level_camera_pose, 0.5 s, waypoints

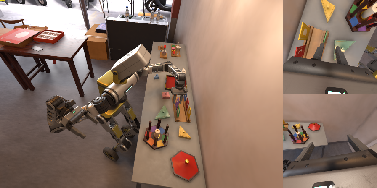R -223 667 394, 81 43 -40, -24 -37 -90, 110. L 326 902 789, 0 93 -37, -100 -2 -5, 38. Base. Camera 1071, 3 72 69, 100 -4 0
R444667349581543460476463410110 L582725447500593463400498495038 B500500500

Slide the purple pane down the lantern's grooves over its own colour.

L590730462495589455400497504034
